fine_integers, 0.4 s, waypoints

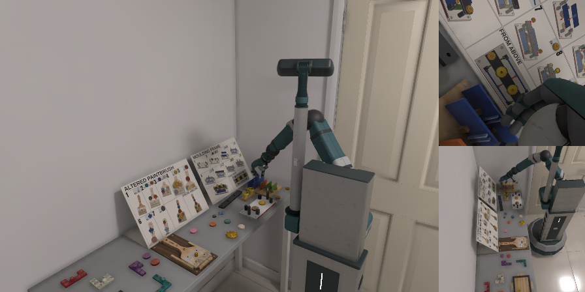R 285 567 83, 30 0 -95, -1 100 0, 22, tips 15 29 125, 24 65 125, 6 65 125. Base. Camera -1174 -308 870, 73 59 -33, 62 -78 -3
28538,56747,8299,-116,28345,-10,2174,1511,2856,12453,2381,6542,12539,639,6518,12529,0,0,0

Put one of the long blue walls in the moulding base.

28479,57022,5164,-98,28339,110,2192,1497,2822,12459,2380,6567,12538,637,6467,12524,4,0,1
